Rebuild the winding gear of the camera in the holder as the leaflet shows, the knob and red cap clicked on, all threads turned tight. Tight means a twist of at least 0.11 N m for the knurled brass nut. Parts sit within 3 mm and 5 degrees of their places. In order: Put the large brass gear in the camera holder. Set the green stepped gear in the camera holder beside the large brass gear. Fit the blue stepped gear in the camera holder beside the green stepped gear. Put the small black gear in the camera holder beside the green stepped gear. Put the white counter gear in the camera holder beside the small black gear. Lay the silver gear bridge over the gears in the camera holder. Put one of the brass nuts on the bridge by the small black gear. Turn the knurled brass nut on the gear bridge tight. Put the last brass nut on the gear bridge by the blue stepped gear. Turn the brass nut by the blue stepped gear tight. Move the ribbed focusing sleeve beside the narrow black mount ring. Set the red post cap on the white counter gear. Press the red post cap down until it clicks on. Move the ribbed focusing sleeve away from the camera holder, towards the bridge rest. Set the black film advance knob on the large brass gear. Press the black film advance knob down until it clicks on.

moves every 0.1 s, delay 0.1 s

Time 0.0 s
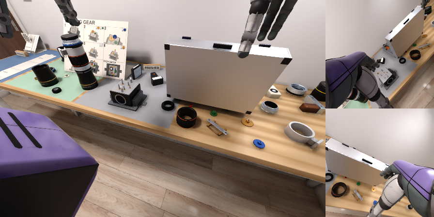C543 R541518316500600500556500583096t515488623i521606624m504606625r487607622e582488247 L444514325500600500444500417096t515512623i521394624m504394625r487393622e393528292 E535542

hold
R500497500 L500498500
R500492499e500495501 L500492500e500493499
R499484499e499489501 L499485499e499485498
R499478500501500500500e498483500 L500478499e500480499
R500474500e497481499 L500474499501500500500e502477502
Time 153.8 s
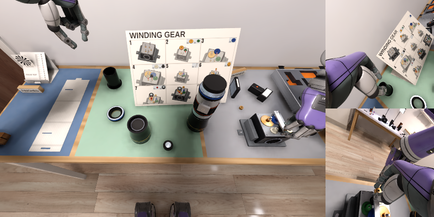C557 R605601298500600500434500425009t515534624i524558625m507559625r490540565e627531251 L447550335500600500451500413011t515472624i515435626m506456574r490460566e384519262 E500557

R500500500500555500500t502512496i499495498
R500499499501555500500t502514496i498493498m499493498r500500497
R500500499501554500500t502516495i498492497m499492497r500500497
R500500500500554500500t502518494i498491497m499491496e501493452 Le501500500
R500500500500554500500t503520492i498490496m500491495r500500497
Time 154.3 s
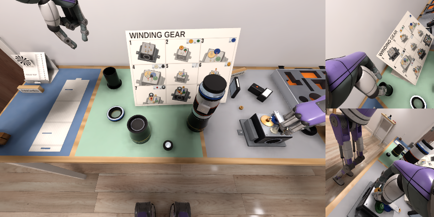C557 R605601297501600499402501518007t515536624i524558625m506558625r490540560e630527229 L447550335500600500451500413011t515472624i515435626m506456574r490460566e384518261 E500557

R499500500501553500500t503521492i498489496m500490495
R499500500501550500500r500501497e494491461
R499499500501543500500
R499499500501533500500e496483487
R500500501500527500500r500501499
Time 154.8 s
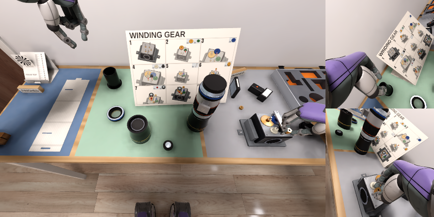C557 R605602297501600500448500586007t515536624i524558625m507558625r490541557e627522212 L447550336500600500451500413011t515472624i515435626m506456574r490460566e384518262 E500557

R499500501500526501500
R499500500500526501500
R499500501500526501500
R499500501500527500500
R499500501500528500500
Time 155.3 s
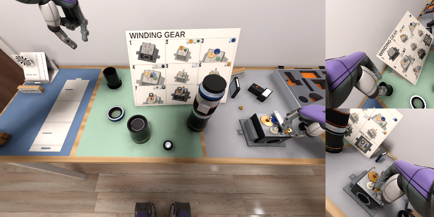C557 R605602297500600500489500599007t515536624i524557625m507557625r490542556e626519209 L447550336500600500451500413011t515472624i515435626m506456574r490460566e384518261 E500557

R499500501500533500500
R499500501499541500500
R500500502500550500500e508518528
R500500502500553500500
R500499502500556500500
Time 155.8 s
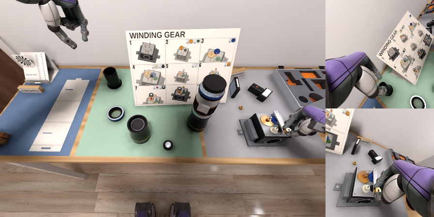C557 R605602298500600500567500574007t514536624i524557625m507557625r490542556e629528220 L447550336500600500451500413011t515472624i515435626m506456574r490460566e384518262 E500557

R501500502499555500500
R501500502499557499500
R501499502499556499500
R501499502499552499500e491500548
R501499501499540499500t506522491r500501499
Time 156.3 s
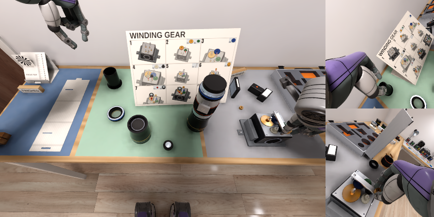C557 R605602298499600500599501483007t513536624i524556625m507558625r490542556e627531249 L447550336500600500451500413011t515472624i515435626m506456574r490460566e385518262 E500557

R501499501499529499500
R501499501499514500500
hold
hold
R502499501500498500500t504513496i498494498m499494498
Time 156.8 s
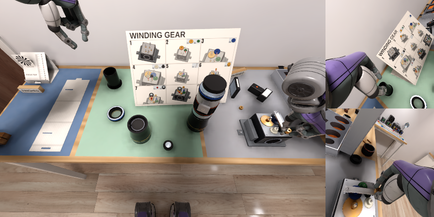C557 R605602298500600500591500458007t514536624i524557625m507558625r490543555e626531254 L447550336500600500451500413011t515472624i515435626m506456574r490460566e384518262 E500557

R502499501500495500500t501502500i500499500m500499500
R501499501500486500500t500499500i500501500m500501500
R501499500499475499500t500499500i500502500m501502500
R501500500499461499500t500499499m500502499
R500500500499451500500t500499500i500503500m500502500
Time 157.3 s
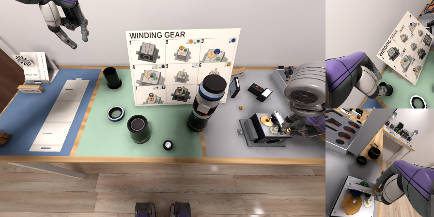C557 R605602298500600500600500495012t513532624i524559625m507560625r490543555e628531247 L447550336500600500451500413011t515472624i515435626m506456574r490460566e384518261 E500557

R500500499500446500500t500497500i500504500m500504500
R500500498500443500500t500497500m500503500
R500500498500444500500e498496434
R501500499500445500500t501500500i500501500r500498504
R500500499500448501500i500501500r500499505
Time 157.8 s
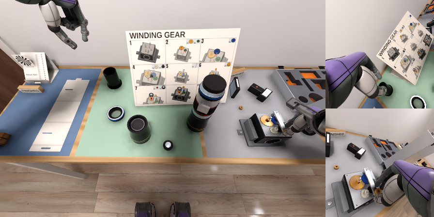C557 R605602298500600499556500583019t514529624i524563625m507564625r490542556e628528217 L447550336500600500451500413011t515472624i515435626m506456574r490460566e384518262 E500557

R501500499500450501500r500499505
R502499500501458500500t501500500r500499506e495485484
R502499500501467500500r500499505
R501500500500472501500r500499504
R501500500500474501500
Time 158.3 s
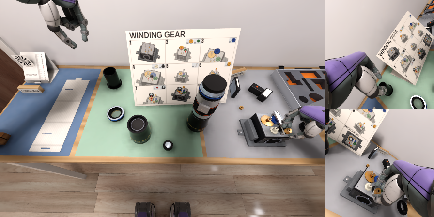C557 R605601297500600499486501599019t515530624i524563625m507564625r490540565e627519210 L447550335500600500451500413011t515472624i515435626m506456574r490460566e384518261 E500557

R501500501500474500500
R501500501500474500500
R500500500500474500500e503512504
R500500500501473500500e503521503 Le499501501
R499500500500469500500
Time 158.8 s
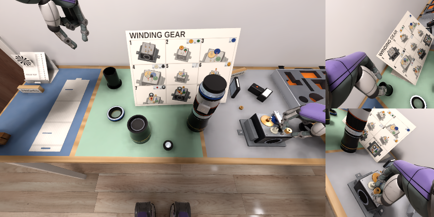C557 R605602298501600500446500584019t515530624i524563625m507564625r490540566e628522213 L447550336500600501451500413011t515472624i515435626m506456574r490460566e384519262 E500557

R499501499499457500500
R500499501500448501500
R500500501500445501500
R500500501500445500500
R500500500500443500500
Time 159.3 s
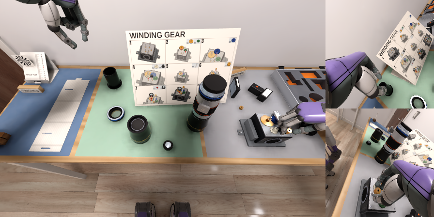C557 R605601298500600501401499514019t515530624i524563625m507564625r490540566e629528232 L447550336500600500451500413011t515472624i515435626m506456574r490460566e384519261 E500557

R500501500500443499500
R500501500500445499500
R500501500499444499500e492504539
R501501500499444498500
R501500501500448498500
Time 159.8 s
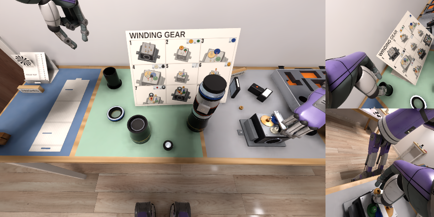C557 R605601298498600501439499421019t515530624i524563625m507564625r490540566e626531253 L447550336500600500451500413011t515472624i515435626m506456574r490460566e384519262 E500557

R500501500500460499500
R500500500500472499500
R501500500500487499500
hold
R500501500
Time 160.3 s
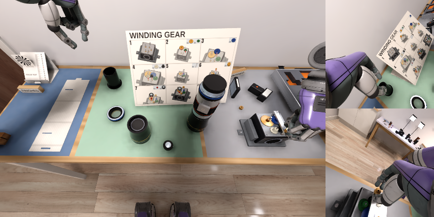C557 R605601298500600500488500401019t515530624i524563625m507564625r490540566e624532257 L447550336500600500451500413011t515472624i515435626m506456574r490460566e384519262 E500557

hold
hold
R500500500500501500500t500502500i500499500m500499500
R500500500500502500500t500505500i500495500m500495500
R500500500500504500500
R500500500500506500500t500505500i500495500m500495500
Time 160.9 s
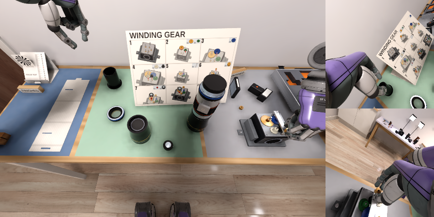C557 R605601298500600500484500401011t515534624i524559625m507560625r490540566e624532257 L447550336500600500451500413011t515472624i515435626m506456574r490460566e384519262 E500557

R500500500500514500500t500504500i500495500m499500500
R500500500500525500500t500501500i499499500m500499500
R500501500500539500500t501509497i499496499m500495498r500500499
R500501499500549500500t502517494i498493497m500491496r500500497
R500500499500553500500t503516494
